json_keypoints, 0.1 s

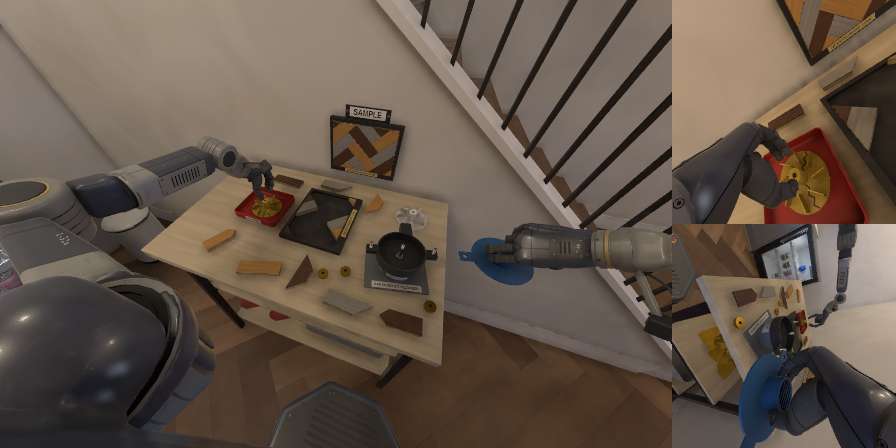R 497 -222 157, 56 13 -82, -22 98 0, 45, tips 15 15 125, 24 74 125, 7 75 125, -10 43 56, -22 42 51. L 582 457 75, 2 0 -100, -99 -12 -2, 34, tips 15 -23 124, 23 -71 125, 6 -71 125, -10 -40 64, -22 -39 59. Base. Head 20 47. Camera 108 28 556, 64 23 -73, 34 -94 0
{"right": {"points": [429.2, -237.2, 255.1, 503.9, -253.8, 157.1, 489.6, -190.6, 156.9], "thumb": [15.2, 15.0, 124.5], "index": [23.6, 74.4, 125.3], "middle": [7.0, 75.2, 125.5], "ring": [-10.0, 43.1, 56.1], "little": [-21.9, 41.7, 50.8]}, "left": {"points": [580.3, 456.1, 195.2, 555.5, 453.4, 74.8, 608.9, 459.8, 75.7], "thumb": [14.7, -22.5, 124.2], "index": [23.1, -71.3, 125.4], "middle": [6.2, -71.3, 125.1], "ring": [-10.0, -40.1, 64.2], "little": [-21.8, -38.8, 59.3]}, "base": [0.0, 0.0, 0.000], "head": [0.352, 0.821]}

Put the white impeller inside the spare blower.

{"right": {"points": [429.3, -237.6, 255.2, 502.3, -246.9, 157.2, 491.3, -198.0, 157.1], "thumb": [16.4, 38.9, 119.6], "index": [21.9, 62.9, 123.1], "middle": [6.6, 64.2, 122.5], "ring": [-10.2, 43.0, 56.0], "little": [-21.2, 40.8, 51.4]}, "left": {"points": [580.3, 413.7, 221.3, 565.6, 413.2, 99.2, 619.0, 417.3, 104.6], "thumb": [14.8, -22.7, 124.2], "index": [22.9, -71.8, 125.4], "middle": [5.7, -71.7, 125.0], "ring": [-10.0, -40.1, 65.5], "little": [-21.5, -38.9, 59.5]}, "head": [0.350, 0.821]}
